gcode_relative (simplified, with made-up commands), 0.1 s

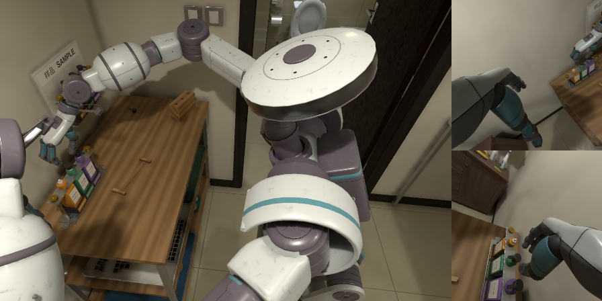R 862 -69 1043, 19 1 -98, 35 94 7, 38, tips 21 29 153, 34 89 154, 9 87 155. L 608 308 1306, 0 0 -100, -100 0 0, 119, tips 21 14 152, 30 -130 154, 6 -130 154. Base. Camera 157 497 1761, 14 -70 -70, -98 -20 1

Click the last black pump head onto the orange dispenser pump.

T1 G91 G1 X0.5 Y-12.9 Z2.1 A0.1 B0.5 C-3.6 S38.0
